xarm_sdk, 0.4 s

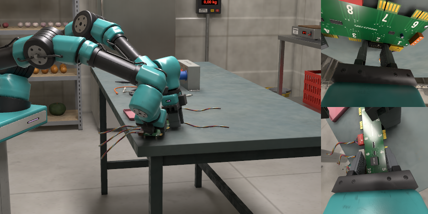R 788 -116 28, -13 78 -61, 99 9 -10, 51. L 827 -7 22, 21 2 -98, -8 100 0, 34. Camera 1399 -1726 487, -34 92 -22, 94 35 1
right.set_servo_cartesian([787.6, -115.6, 28.0, -170.4, -51.5, 87.4])
right.set_gripper_position(459)
left.set_servo_cartesian([827.3, -7.0, 22.3, 179.9, 12.1, -175.2])
left.set_gripper_position(311)

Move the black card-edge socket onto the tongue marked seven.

right.set_servo_cartesian([787.3, -114.7, 23.3, -170.4, -51.4, 87.4])
right.set_gripper_position(347)
left.set_servo_cartesian([827.4, -6.8, 19.9, 180.4, 12.1, -175.1])
left.set_gripper_position(166)
